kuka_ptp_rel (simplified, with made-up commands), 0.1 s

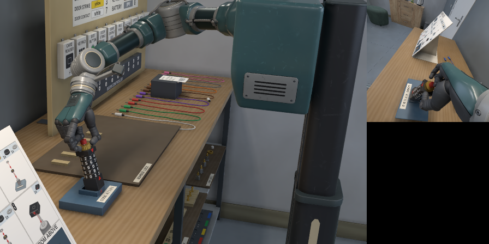R joints 83 39 -105 99 118 -42 -29, 447 19 134, -30 11 -95, 24 97 3, 24, tips 17 19 107, 16 74 108, 6 43 66, -10 42 59, -22 41 53. Torso joints 753. Base. Camera 15 1088 605, 18 -93 -32, -98 -21 6

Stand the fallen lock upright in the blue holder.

; hold
